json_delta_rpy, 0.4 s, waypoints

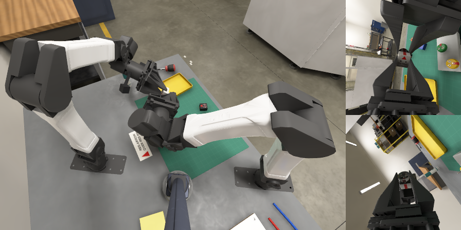R 273 44 155, 98 11 -15, -19 40 -90, 28. L 283 81 169, -13 -91 -39, -20 41 -89, 27. Camera -92 7 631, 52 5 -85, 10 -100 0

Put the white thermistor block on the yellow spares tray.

{"right": {"position": {"x": 13.3, "y": -80.6, "z": -29.8}, "rotation": {"roll": -23.1, "pitch": -4.2, "yaw": -9.4}, "grip": 0.34}, "left": {"position": {"x": 8.7, "y": 17.9, "z": 27.1}, "rotation": {"roll": -2.2, "pitch": 1.7, "yaw": 4.4}, "grip": 0.31}}
